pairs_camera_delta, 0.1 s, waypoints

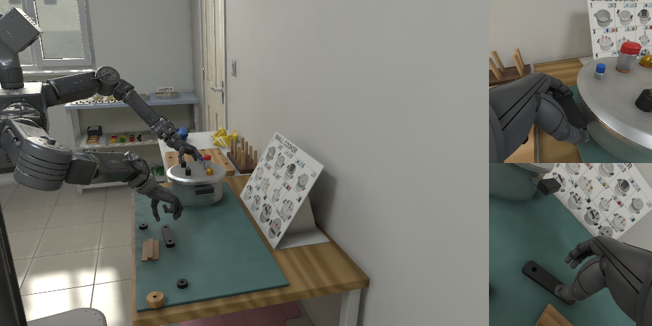R -235 162 1193, 0 94 33, 95 -11 31, 38, tips 13 14 105, 20 65 106, 6 64 106, -8 33 55, -18 32 50. L -214 10 1583, 18 93 -33, -96 9 -26, 60, tips 12 -3 104, 18 -76 106, 3 -76 105, -11 -76 102, -23 -77 91. Base. Camera 624, 0 -94 -33

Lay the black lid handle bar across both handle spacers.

R: position x=-1 y=+14 z=+0 rotation rx=-0.2 ry=+0.0 rz=-0.1 grip=-1 thumb thumb_x=+0 thumb_y=+0 thumb_z=+0 index index_x=+0 index_y=+0 index_z=+0 middle middle_x=+0 middle_y=+0 middle_z=+0 little little_x=+0 little_y=+0 little_z=+0 | L: position x=+0 y=+0 z=+0 grip=-14 thumb thumb_x=-1 thumb_y=-6 thumb_z=+0 index index_x=-1 index_y=+3 index_z=+0 middle middle_x=+1 middle_y=+2 middle_z=+0 ring ring_x=+1 ring_y=+0 ring_z=+0 little little_x=+0 little_y=+0 little_z=+0 | base forward=+0 left=+0 turn_left=+0.0
